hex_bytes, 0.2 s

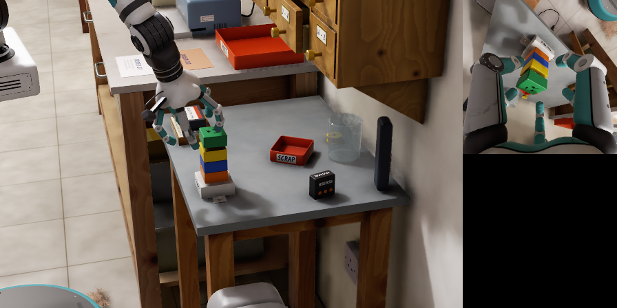R -102 709 1530, 27 94 22, -4 -22 98, 91, tips 0 -54 147, 52 -17 147, 31 43 146, -32 44 147, -51 -16 146. Base. Camera 872, -1 45 89, 100 3 0

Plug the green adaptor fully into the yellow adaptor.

7AA8137B884984F8728B18008588007B28198017CA7AE8008337B0800850826801800800800
